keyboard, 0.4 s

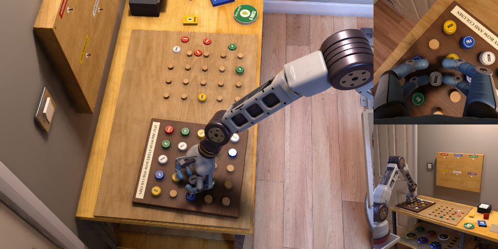R -76 1325 524, -41 87 -28, -55 0 84, 23, tips 18 -20 130, 18 19 130, -18 21 131, -18 -21 131. Base. Camera 1370, -5 88 48, 100 6 0

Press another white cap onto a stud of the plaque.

> r10 z7 thumb 0 -1 0 index 0 2 0 middle 0 3 0 ring 0 -3 0
